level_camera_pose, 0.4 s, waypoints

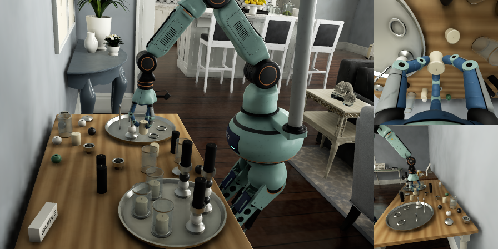R -127 528 1224, 0 100 0, -30 0 -95, 30, tips 0 -22 146, 20 12 146, -21 12 146. Base. Camera 650, 4 39 92, 100 -9 0
R468632556500600500470500405030t500500500i500500500m500500500 B500500500

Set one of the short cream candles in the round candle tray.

R469631557500600501470501405016t500511495i486492494m513492494
